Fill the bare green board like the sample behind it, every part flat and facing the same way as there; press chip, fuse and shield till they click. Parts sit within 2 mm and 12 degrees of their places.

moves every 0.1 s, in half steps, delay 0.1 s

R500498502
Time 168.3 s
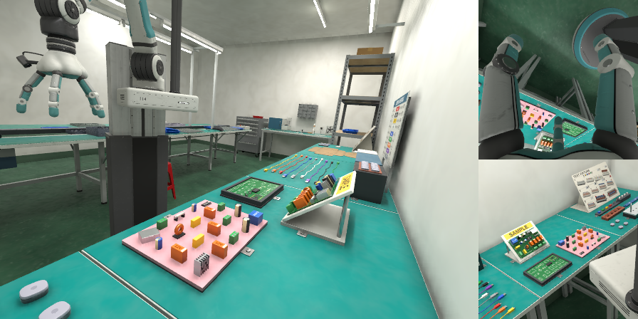C512 R376508399500600500576500565158t500410647i585472647m553573647r447573647l415472647e383376474

B503497504
B509489513
B518479526
B527469538
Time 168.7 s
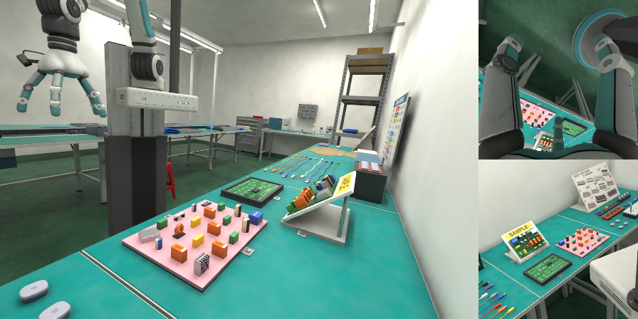C512 R379507396500600500575500567158t500410647i585472647m553573647r447573647l415472647e384376471

B534462547
B538457552
B540456555
B540457556
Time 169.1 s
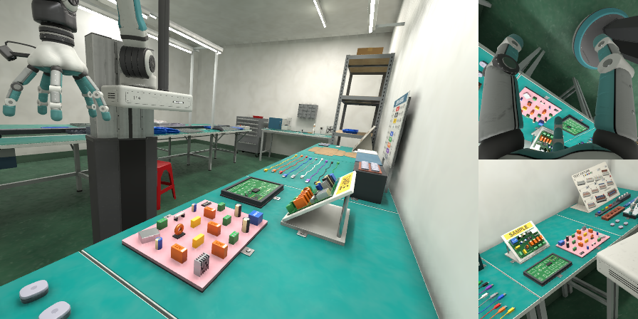C512 R394508374500600500564500577158t500410647i585472647m553573647r447573647l415472647e387376451

B537460552
B531465544
R500498504 B524472535
B516482523
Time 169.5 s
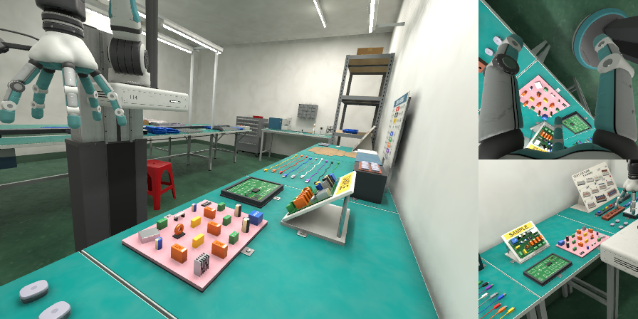C512 R414508355500600500552500586158t500410647i585472647m553573647r447573647l415472647e396376430

B507492510
hold
hold
hold
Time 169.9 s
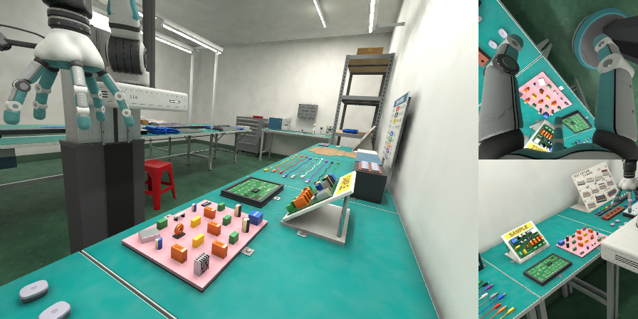C512 R418508353500600500549500587158t500410647i585472647m553573647r447573647l415472647e398376425

hold
hold
hold
hold
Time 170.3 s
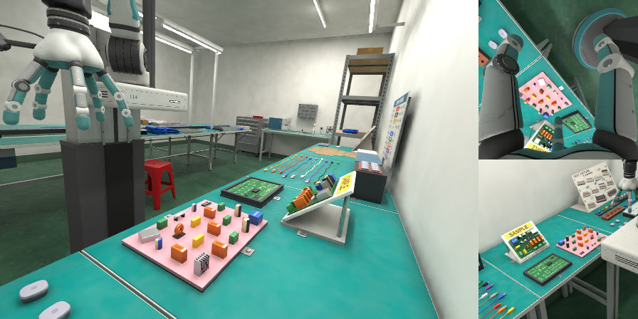C512 R418508352500600500549500587158t500410647i585472647m553573647r447573647l415472647e398376424

hold
Ri504499498l496499498
Ri512496494l488496494
Ri513496493l487496493
Ri517494490l483494490
Ri513496491l487496491
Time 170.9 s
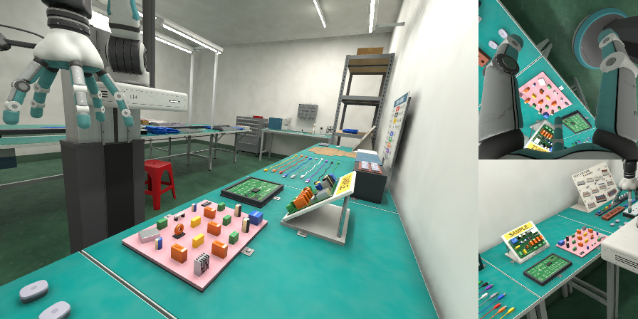C512 R417508353500600500549500587158t500410647i594469643m553573647r447573647l406469643e398376424

Ri512496491l488496491
Ri510497492l490497492
hold
Rt500502500m499499500r501499500
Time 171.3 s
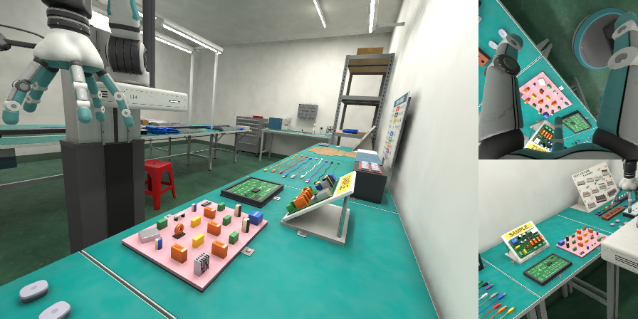C512 R417508353500600500549500587158t500410647i609464632m553573647r447573647l391464632e398376424

Rt500505500m497496500r503496500
Rt500508500m495493500r505493500
R500498502500502500500t500510500m494492500r506492500
R504498504500504500500t500510500m494492500r506492500
R507500507500506500500t500508500m494492500r506492500
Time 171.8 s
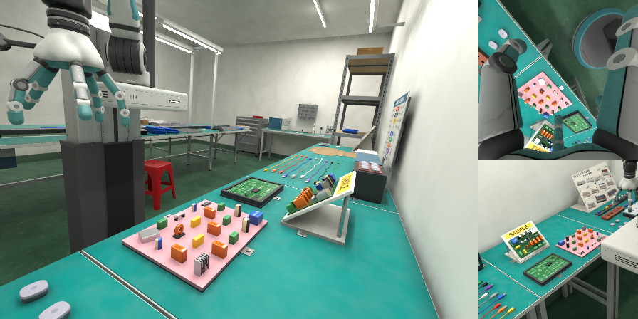C512 R418508353500600500550500587147t500418647i613463629m548566647r452566647l387463629e398376425

R509500507500510500500t500506500m494491500r506491500
R517498512500516500500t500505500m494491500r506491500
R524498517500520500500t500506500m494491500r506491500
R530498522500524500500t500507500m494491500r506491500
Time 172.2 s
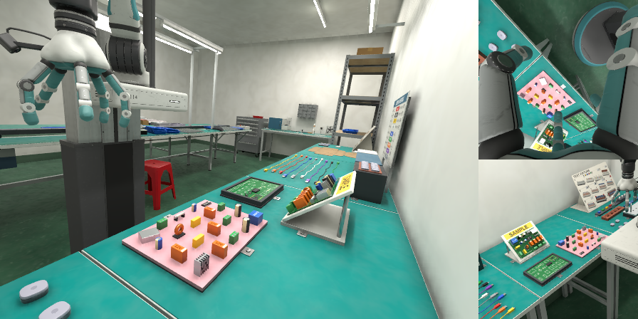C512 R420508354500600500557500582125t500427647i613463629m541556647r459556647l387463629e399376425

R532498524500526500500t500507500m493491500r507491500
R535500526500528498500t500508500m493491500r507491500
R539502527500528498500t500508500m493491500r507491500
R541504529500528500500t500508500m493491500r507491500
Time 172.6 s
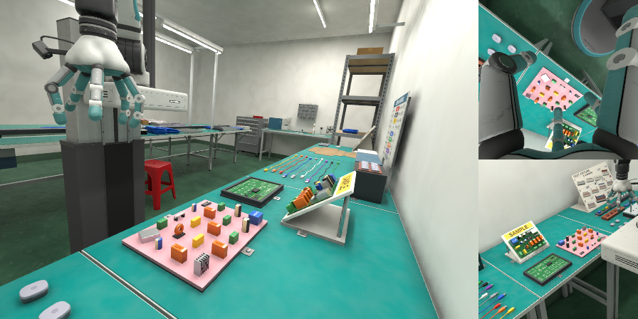C512 R428508359500600500572500569102t500436647i613463629m533546647r467546647l387463629e401375428

R541508529500528500500t500508500m493490497r507490497
R539514527500528498500t500508500m493490493r507490493
R539520527500528498500t500510499m493490489r507490489
R539526529500528500500t500511499m494491488r506491488
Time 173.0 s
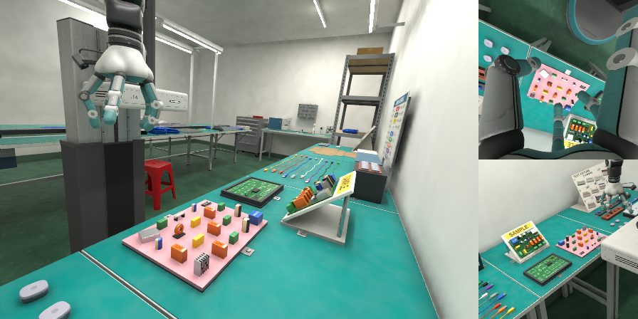C512 R437510365500600500585500552077t500446647i613463629m525534644r475534644l387463629e404375429

R541532529500528500500t500511495m494492492r506492492
R541534527500528498500t500511492m494492496r506492496
R539536527500528498500t500511489m493491499r507491499
R539536529500528500500t500511490m496495499r504495499
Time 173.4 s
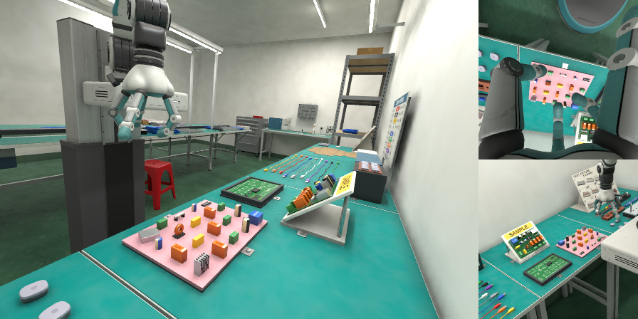C512 R446517371500600500595500532051t500459643i613463629m518524633r482524633l387463629e410377427

R539538529500528500500t500511494m497496500r503496500
R539538527500528498500t500509497
R539536527500528498500t500507499m499498500r501498500
R539534527500528498500t500505500
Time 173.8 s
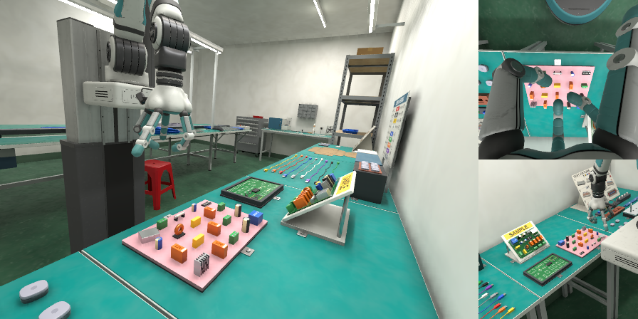C512 R456526377500600500599501510032t500473633i613463629m513518633r487518633l387463629e418381423

R539536529500526498500t500502500
R539536529500528500500t500503498i499500501m498498498r502498498l501500501
R539536527500528500500t500502500i499500500m499500500r501500500l501500500
R539536527500528498500
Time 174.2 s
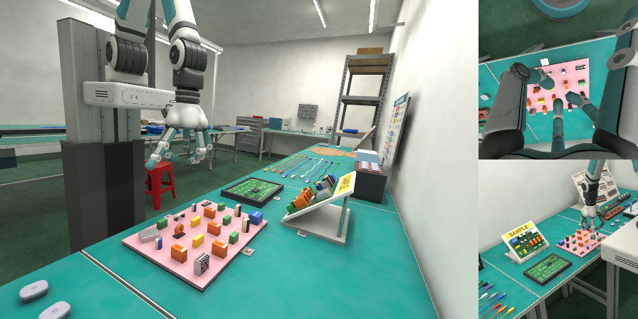C512 R465534383499600500599501489027t500477633i613463629m512517633r488517633l387463629e426385422

R537536526500528498500i501500499m501501501r499501501l499500499
R535534524500528498500i504499496l496499496
R534532522500526498500i504499496l496499496
R526528519500522500500
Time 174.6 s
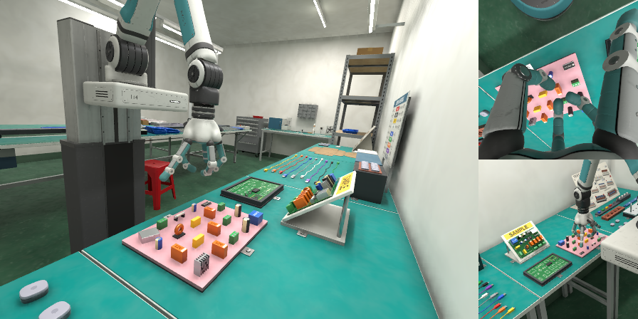C512 R474543389500600500595500467026t500479633i610464632m512517633r488517633l390464632e435391421

R520522514500518500500i503499497l497499497
R515516512500514498500
R509514509500512498500
R504520504
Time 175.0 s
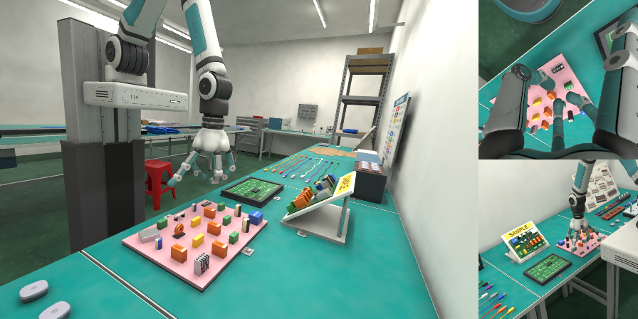C512 R479548393500600500589500454026t500479633i611464631m512517633r488517633l389464631e441395421

R500532500
R498544500
R498548500
R498540500
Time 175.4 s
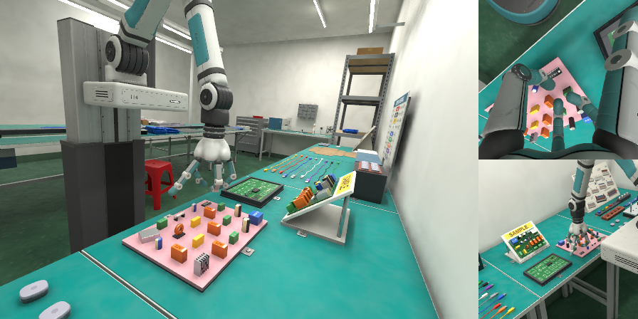C512 R480555393500600500587500451026t500479633i612464630m512517633r488517633l388464630e445400418

R498530500
R496520500
R498512500
hold
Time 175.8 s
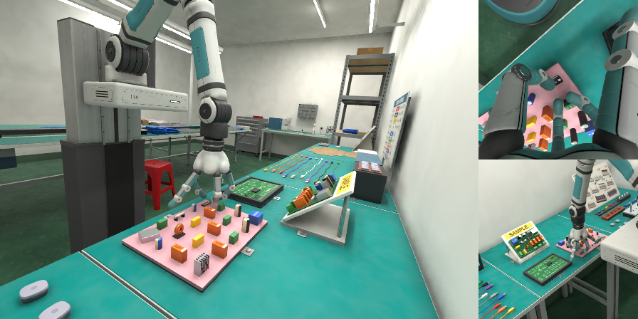C512 R480563393500600500587500451026t500479633i612464630m512517633r488517633l388464630e448406416

R498500500
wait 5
R498496500
hold
hold
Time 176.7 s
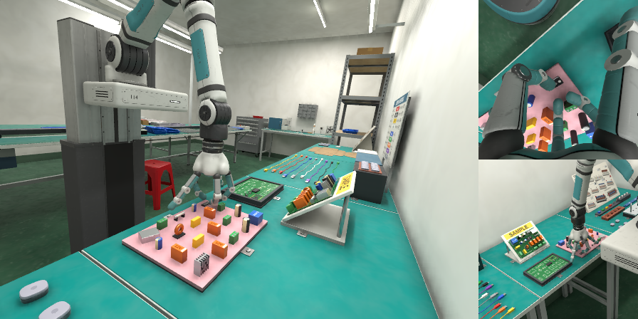C512 R480564393500600500587500451026t500479633i612464630m512517633r488517633l388464630e448407415

hold
R490508503
R483516504
R488518503
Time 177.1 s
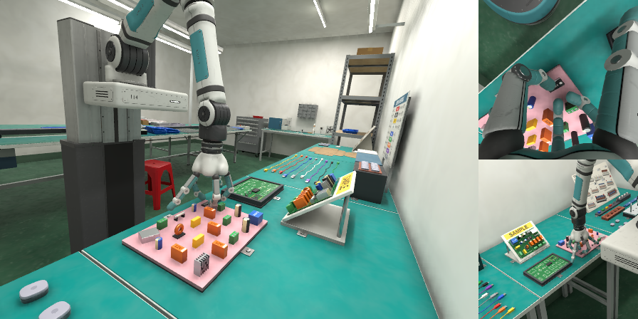C512 R479565393500600500587500451026t500479633i612464630m512517633r488517633l388464630e448407415

R494514501
R498506500
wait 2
Rt500503500i501500499m498497500r502497500l499500499
Rt500505500m497496500r503496500
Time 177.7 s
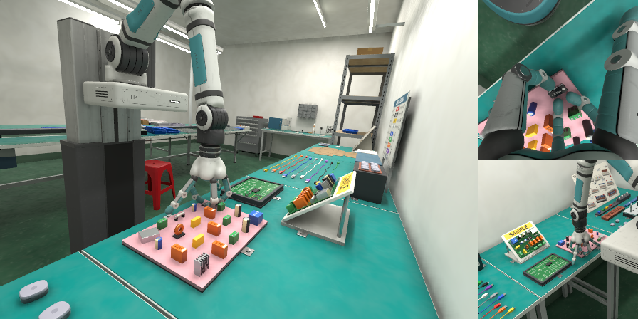C512 R478567394500600500587500451026t500479632i612464630m512517633r488517633l388464630e449409414

hold
Rt500504500i502499498m497496500r503496500
Rt500504500m497496500r503496500
Rt500504500
